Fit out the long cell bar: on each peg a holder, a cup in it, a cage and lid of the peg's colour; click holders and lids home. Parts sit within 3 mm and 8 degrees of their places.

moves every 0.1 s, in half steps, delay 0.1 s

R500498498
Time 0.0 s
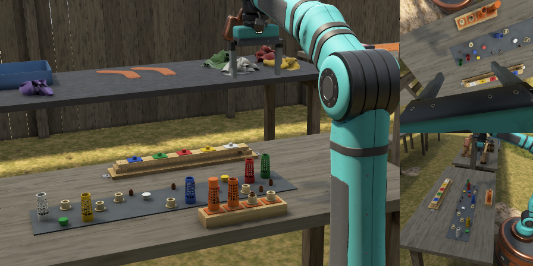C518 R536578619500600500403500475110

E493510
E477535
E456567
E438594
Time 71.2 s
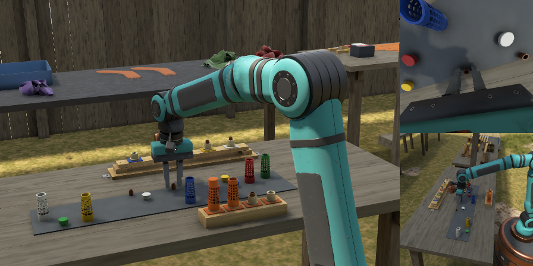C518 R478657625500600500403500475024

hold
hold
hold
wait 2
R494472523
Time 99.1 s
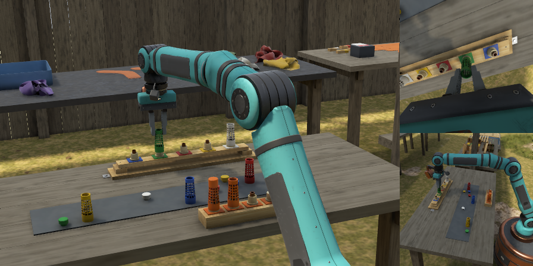C518 R465633670500600500403500476023

R502510500
hold
hold
hold
R502498499502500500514
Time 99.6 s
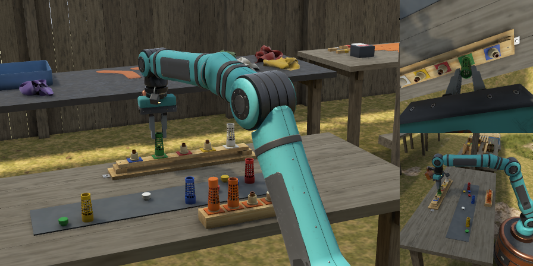C518 R465635670500600500403500476023

hold
hold
hold
hold
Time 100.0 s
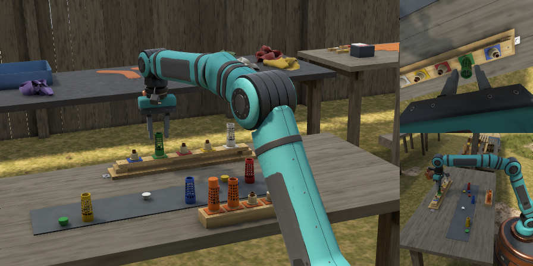C518 R465635670500600500403500476037

R502496499
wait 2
R507466489
R513440474
R523432440
R536446406
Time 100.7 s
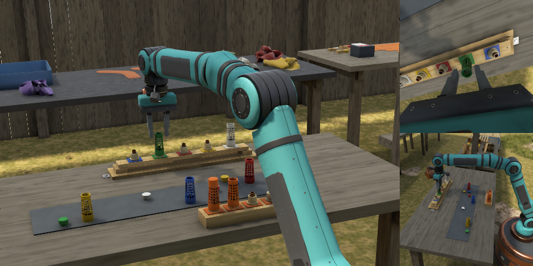C518 R466632669500600500403500476037

R544472381
R549490370
R551502366
R552508366
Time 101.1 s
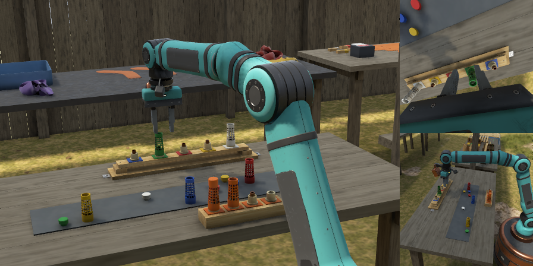C518 R471626654500600501403500476037

R552512365
R552516365
R550518364498498500500
R550520366
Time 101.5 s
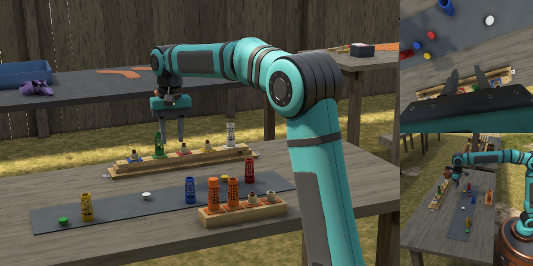C518 R479628634500600501403500476037

R550522366
R549526370
R544536385
R536542408
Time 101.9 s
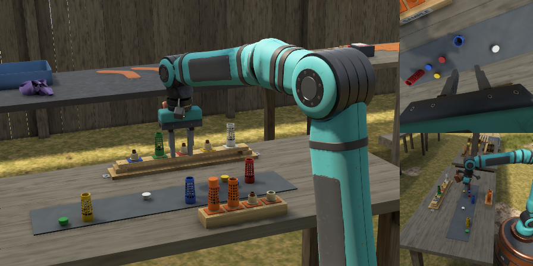C518 R486632614500600500403500475037

R523536442
hold
hold
hold
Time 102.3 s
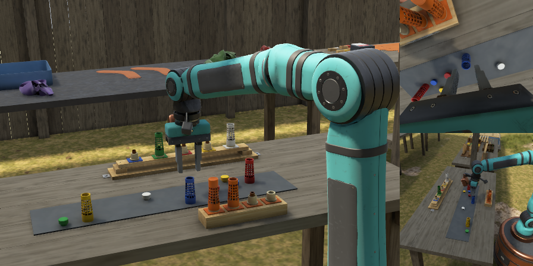C518 R490638602500600500403500475037

hold
hold
R501518496
R501538496
R501546496
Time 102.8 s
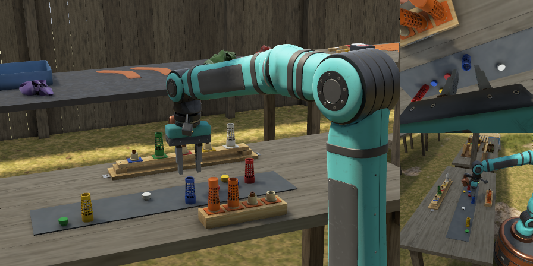C518 R490638602500600500403500475037

R500540498
R502524499
R502512499
hold
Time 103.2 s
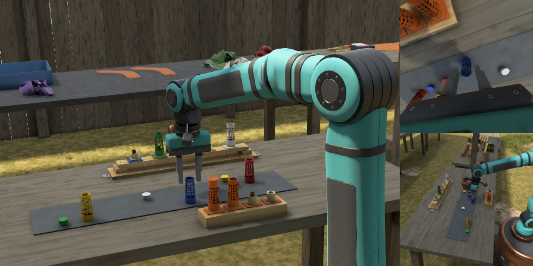C518 R490645602500600500403500475037

R502498499500500500483
R500498498
hold
hold
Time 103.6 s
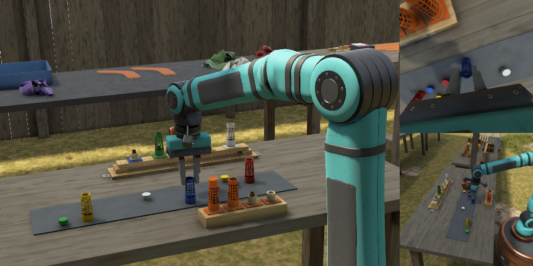C518 R491646602500600500403500475023

hold
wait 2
R487478519
R471458542
R451444570
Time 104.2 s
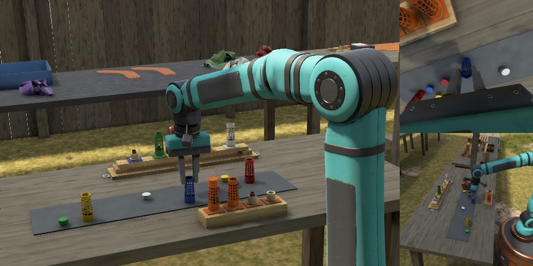C518 R490644603500600500403500475023

R438442587
R429446599
R426450605
R425454607
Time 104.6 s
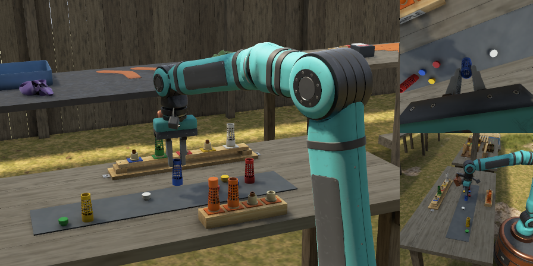C518 R480636616500600500403500475023

R425456609
R423460608
R422462610
R422466610
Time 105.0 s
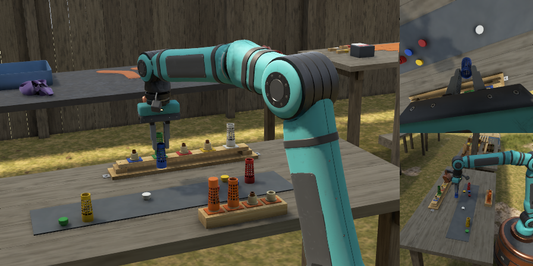C518 R468630632500600500403500475023

R422468610
R422472612
R422476610
R431488600
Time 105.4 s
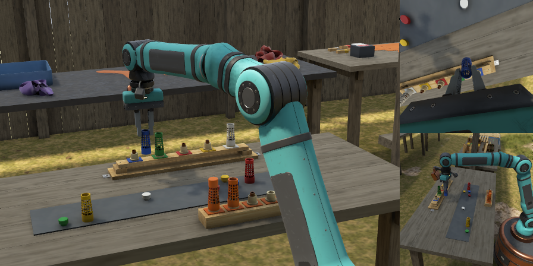C518 R456625650500600500403500475023

R441500584
R461506556
hold
hold
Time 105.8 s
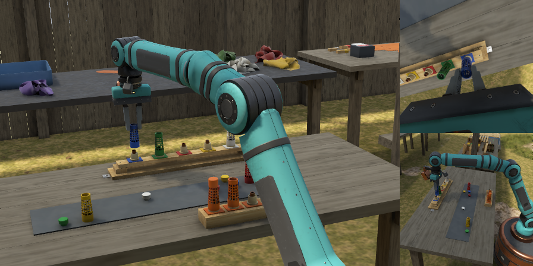C518 R447625662501600499403500475023

hold
hold
R502498500
R502500500
R502514500
